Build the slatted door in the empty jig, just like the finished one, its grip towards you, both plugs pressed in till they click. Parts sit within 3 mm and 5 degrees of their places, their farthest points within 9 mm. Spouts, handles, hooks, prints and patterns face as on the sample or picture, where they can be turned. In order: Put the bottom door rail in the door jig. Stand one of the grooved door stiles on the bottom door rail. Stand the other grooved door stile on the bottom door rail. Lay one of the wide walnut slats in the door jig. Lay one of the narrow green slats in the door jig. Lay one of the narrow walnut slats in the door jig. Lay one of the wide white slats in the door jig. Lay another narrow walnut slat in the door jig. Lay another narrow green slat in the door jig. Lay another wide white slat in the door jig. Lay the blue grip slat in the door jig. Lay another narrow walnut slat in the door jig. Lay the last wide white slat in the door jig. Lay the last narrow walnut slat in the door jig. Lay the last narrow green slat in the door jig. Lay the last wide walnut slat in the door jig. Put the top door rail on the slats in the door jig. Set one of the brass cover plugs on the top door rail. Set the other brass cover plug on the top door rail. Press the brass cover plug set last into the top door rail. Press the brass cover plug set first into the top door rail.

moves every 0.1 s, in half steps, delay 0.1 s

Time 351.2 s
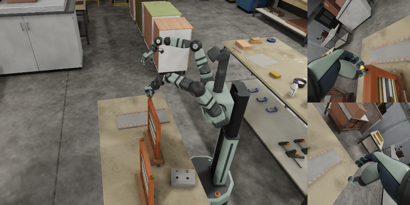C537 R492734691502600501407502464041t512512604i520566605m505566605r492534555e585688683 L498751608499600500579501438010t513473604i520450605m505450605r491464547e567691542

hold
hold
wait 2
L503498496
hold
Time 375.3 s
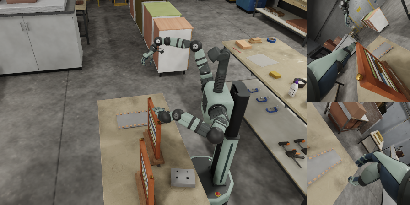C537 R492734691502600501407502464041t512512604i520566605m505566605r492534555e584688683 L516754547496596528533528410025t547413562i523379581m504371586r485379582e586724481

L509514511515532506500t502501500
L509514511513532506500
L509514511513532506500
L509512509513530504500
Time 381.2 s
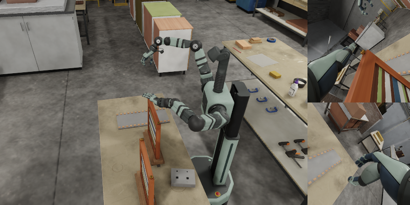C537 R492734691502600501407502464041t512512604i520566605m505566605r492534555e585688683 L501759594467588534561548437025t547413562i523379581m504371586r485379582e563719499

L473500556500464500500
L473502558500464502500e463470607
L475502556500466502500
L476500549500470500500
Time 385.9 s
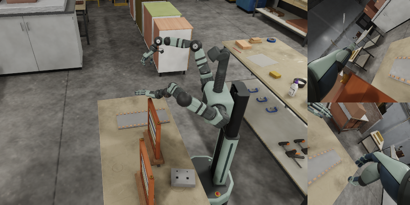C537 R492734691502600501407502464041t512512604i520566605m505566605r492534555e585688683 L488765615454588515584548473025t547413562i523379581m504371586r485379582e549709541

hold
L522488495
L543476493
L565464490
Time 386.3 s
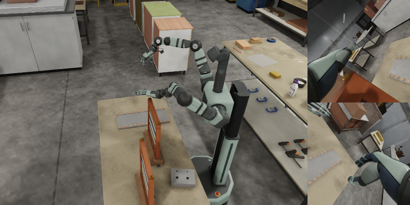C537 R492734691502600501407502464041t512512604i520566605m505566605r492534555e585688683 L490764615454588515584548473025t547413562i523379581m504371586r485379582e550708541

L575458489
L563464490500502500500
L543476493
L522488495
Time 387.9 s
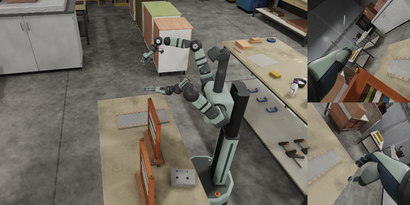C537 R492734691502600501407502464041t512512604i520566605m505566605r492534555e585688683 L507755613455588515583548472025t547413562i523379581m504371586r485379582e558698540

hold
hold
hold
hold
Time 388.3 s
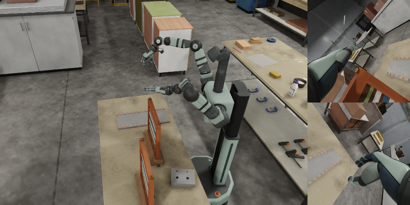C537 R492734691502600501407502464041t512512604i520566605m505566605r492534555e585688683 L507755613455588515583548472025t547413562i523379581m504371586r485379582e558698540

done
